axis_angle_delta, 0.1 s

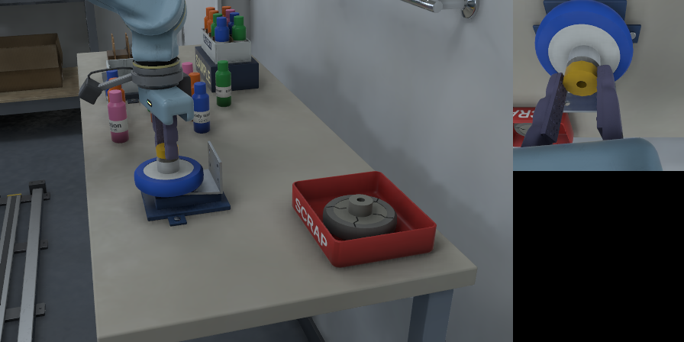R 476 -1 94, 0 0 -100, -21 98 0, 30. Camera 387 -814 435, 24 87 -43, 96 -27 0

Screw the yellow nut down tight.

position: 0.8 -0.1 0.0; rotation: 0.00 0.00 -1.00 24.5; gripper: 0.0
